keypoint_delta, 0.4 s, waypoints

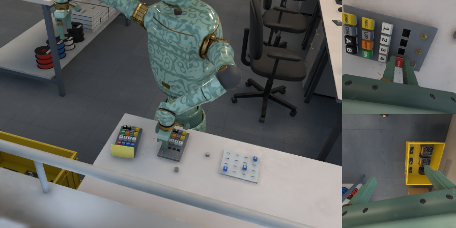R -474 763 1492, 0 100 0, -5 0 -100, 110. L 47 1041 1014, 3 99 10, -28 11 -95, 17. Base. Camera 1817, 4 65 76, 100 -7 0

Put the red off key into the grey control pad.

R500500500 L502511500505499516495503483 B500500500
